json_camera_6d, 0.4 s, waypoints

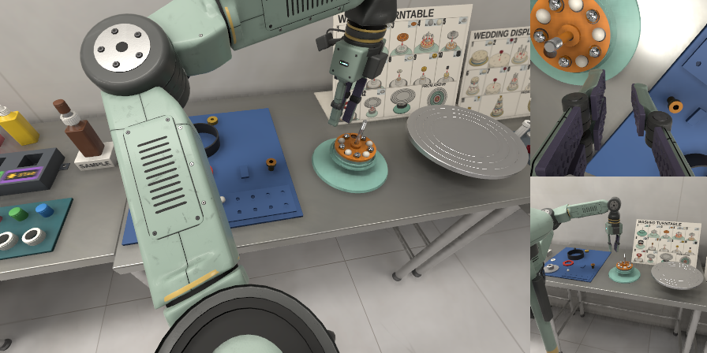R 159 -133 523, -3 66 75, -71 51 -49, 23. Base. Head -10 50. Camera 485, 0 -64 -77
{"arm": {"position": [0.159, -0.133, 0.523], "rotation": [0.708, 0.544, -0.450, -0.705, 0.514, -0.488], "gripper": 0.023}, "base": [0.000, 0.000, 0.000], "head": [-0.173, 0.874]}

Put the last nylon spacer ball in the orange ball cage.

{"arm": {"position": [0.031, -0.059, 0.521], "rotation": [0.708, 0.544, -0.451, -0.706, 0.525, -0.475], "gripper": 0.023}, "base": [0.000, 0.000, 0.000], "head": [-0.172, 0.872]}
